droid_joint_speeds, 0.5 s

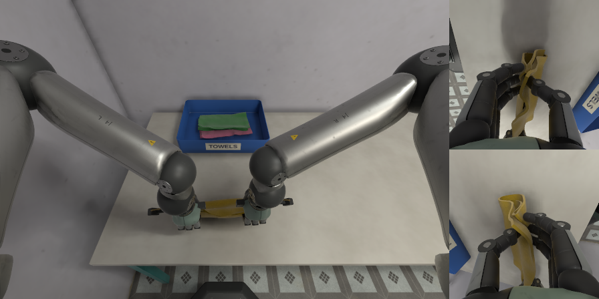R joints 104 19 -120 133 -66 -20 15, 387 -87 87, 23 2 -97, -97 -8 -23, 5, tips 0 -9 143, 23 7 144, 0 13 146, -23 9 145. L joints 106 18 -122 136 -68 -20 28, 373 107 87, 24 2 -97, 97 8 24, 5, tips 0 10 142, 23 -9 145, 0 -13 146, -23 -8 145. Torso joints 741. Base. Head 0 48. Camera 134 0 666, 67 0 -74, 0 -100 0

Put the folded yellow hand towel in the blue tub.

[0.27, 0.14, 0.17, -0.16, -0.04, 0.52, -0.19, 1.00, 0.000, 0.000, 0.000, 0.000, 0.000, 0.000, 0.000, -0.002, 0.001, 0.000, -0.003, -0.001, 0.27, 0.23, 0.18, -0.17, 0.01, 0.51, -0.43, 1.00, 0.000, 0.000, 0.000, 0.000, 0.000, 0.000, 0.000, 0.000, 0.000, 0.000, 0.000, 0.000, 0.001, 0.000, 0.000, 0.000, 0.00, 0.00]
